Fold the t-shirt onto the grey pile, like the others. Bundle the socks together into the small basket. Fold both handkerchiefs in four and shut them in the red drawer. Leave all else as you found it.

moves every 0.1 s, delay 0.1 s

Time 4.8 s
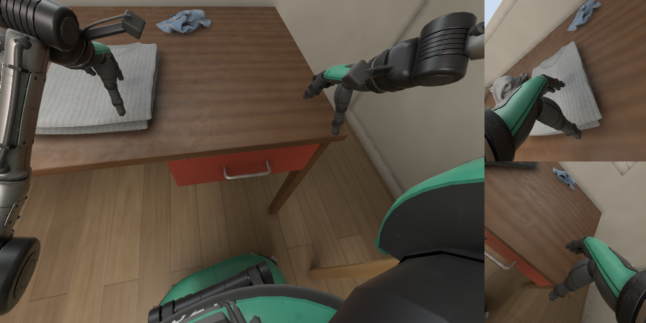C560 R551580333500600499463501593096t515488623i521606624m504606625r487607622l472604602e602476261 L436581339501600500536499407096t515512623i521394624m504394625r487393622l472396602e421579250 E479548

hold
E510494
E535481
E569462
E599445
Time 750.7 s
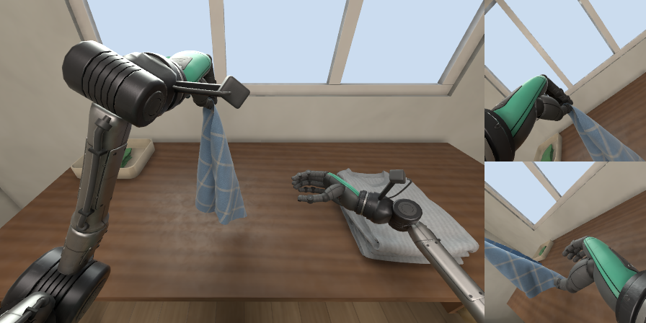C537 R537592344401517499499500600052t515513624i521581625m504581625r488581621l472582610e600595237 L484534346510577563487564425000t515460624i523451625m505452626r487453621l472452609e432583281 E500532

L500499500500505499500
L499499500500508499500
L498498500500509500500
L498497500501510500500
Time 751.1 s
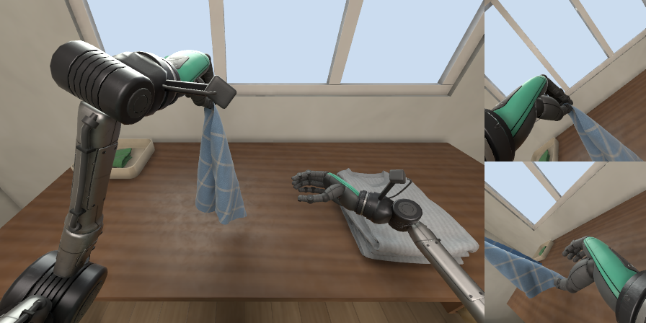C537 R537592344401517499499500600052t515513624i521581625m504581625r488581621l472582610e600595237 L484534346516577562481564426000t515460624i523451625m505452626r487453621l472452609e431584280 E500532

L499498500500511500500
L499499500500511499500
L499498500500511499500
L498498501500511499500
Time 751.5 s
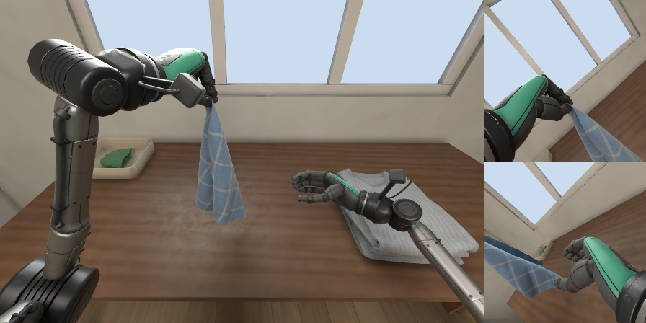C537 R537592344402517499499500600052t515513624i521581625m504581625r488581621l472582610e600595237 L484533346526576559469565430000t515460624i523451625m505452626r487453621l472452609e428585279 E500532

L498497501500511500500
L499498500501510500500
L499498500501510499500
L499498501500511499500
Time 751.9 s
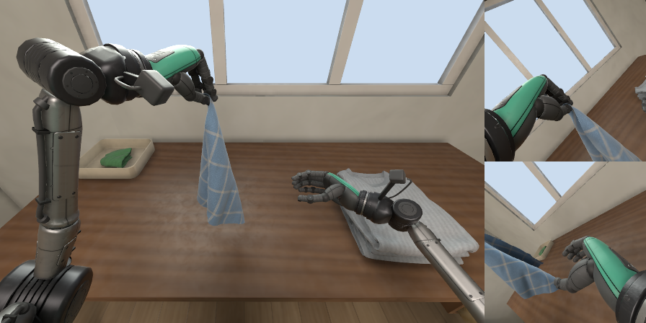C537 R537592344402517499499500600052t515513624i521581625m504581625r488581621l472582610e600595237 L484532346535576555459565436000t514460624i522451625m505452626r487453621l472452609e426585278 E500532

L499498501500511500500
L499498501500511500500
L499498500500511499500
L499497500500510499500
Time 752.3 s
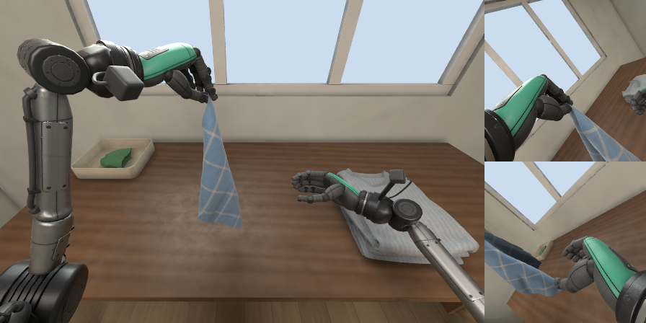C537 R537592344402517499499500600052t515513624i521581625m504581625r488581621l472582610e600595237 L484531346544576548449566444000t514460624i522452625m505452626r487453621l472452609e425584278 E500532

L499498501500510500500
L499498501500511500500
L499498501500511499500
L500498501500511499500
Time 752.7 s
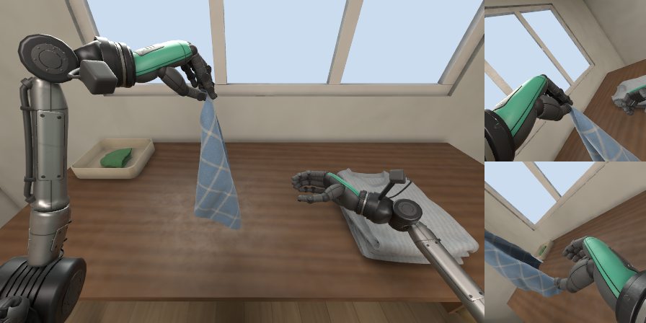C537 R537592344402517499499500600052t515513624i521581625m504581625r488581621l472582610e600595237 L484531346552575541441566453000t514460624i522452625m505451626r487453621l472452609e424583280 E500532

L500498500500511500500
L499498500500510500500
L499498501501510500500
L500498501500511499500
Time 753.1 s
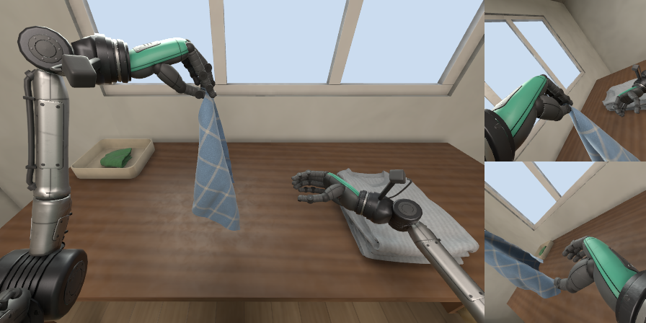C537 R537592344402517499499500600052t515513624i521581625m504581625r488581621l472582610e600595237 L484530346558575532435566463000t514460624i522452625m504451626r487453621l472452609e424580282 E500532

L500498501500511499500
L499498501500508500500
L499499500500506500500
hold
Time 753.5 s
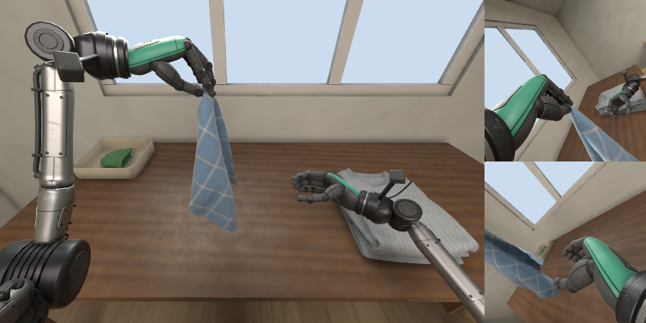C537 R537592344402517499499500600052t515513624i521581625m504581625r488581621l472582610e600595237 L484529346562575524431567472000t513460624i522452625m504451626r487453621l472452609e426578284 E500532

L500499500
hold
hold
hold
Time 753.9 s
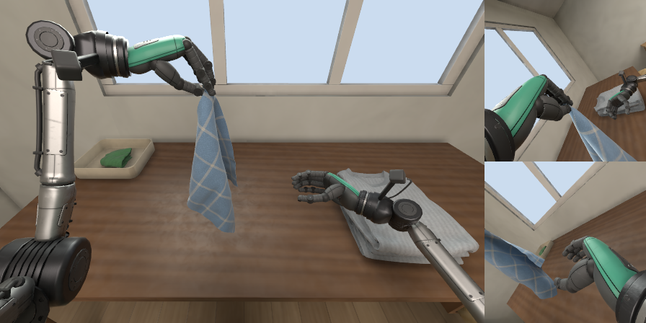C537 R537592344402517499499500600052t515513624i521581625m504581625r488581621l472582610e600595237 L484529346563574523431567474000t513460624i522452625m504451626r487453621l472452609e426577284 E500532

hold
hold
hold
hold
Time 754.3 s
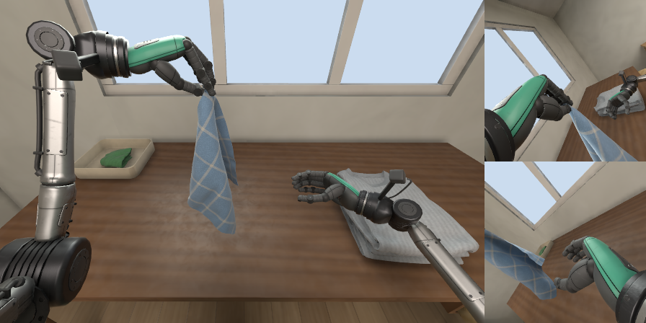C537 R537592344402517499499500600052t515513624i521581625m504581625r488581621l472582610e600595237 L484529346563574523431567474000t513460624i522452625m504451626r487453621l472452609e426577284 E500532

hold
hold
hold
hold
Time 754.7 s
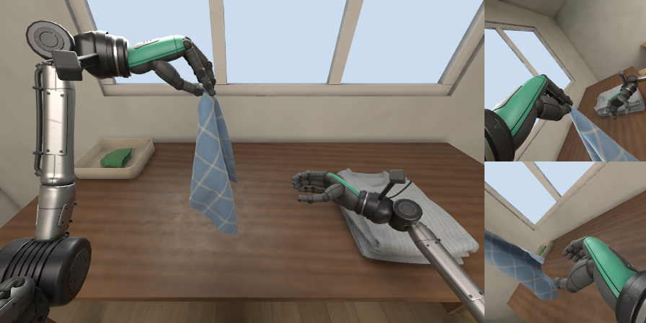C537 R537592344402517499499500600052t515513624i521581625m504581625r488581621l472582610e600595237 L484529346563574523431567474000t513460624i522452625m504451626r487453621l472452609e426577284 E500532

hold
hold
hold
hold
